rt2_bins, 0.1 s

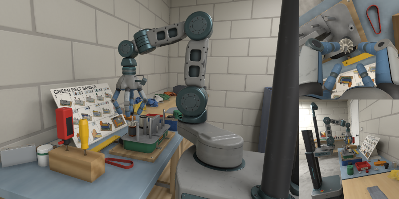R 436 -118 179, 0 0 -100, 95 31 0, 62, tips 0 -41 157, 40 0 157, 0 40 157, -40 0 157. Base. Camera 61 627 370, 35 -92 -17, -94 -35 1

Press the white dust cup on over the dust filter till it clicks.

0 144 135 134 128 128 115 150 128 128 128 128 128 128 128 128 128 128 128 128 128 128 128
